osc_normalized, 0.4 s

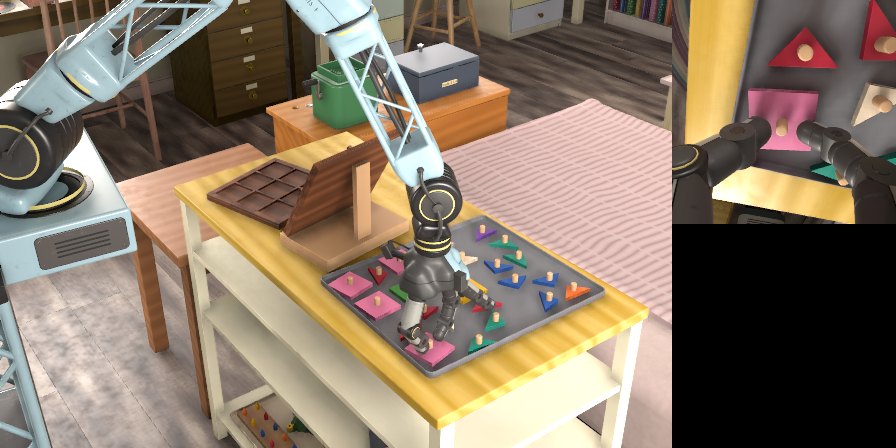R 597 -310 37, 0 -1 -100, 94 35 0, 21, tips 0 -23 176, 30 126 156, 0 21 178, -30 125 156. Base. Camera -34 -1352 983, 35 79 -51, 90 -43 -4

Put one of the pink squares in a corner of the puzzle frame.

[0.000, 0.000, 0.000, 0.000, 0.000, 0.000, 0.93, 0.000, 0.033, 0.000, 0.000, 0.000, 0.000, 0.000, -0.063, 0.001, 0.000, 0.000, 0.000, 0.000, 0.000, 0.000]
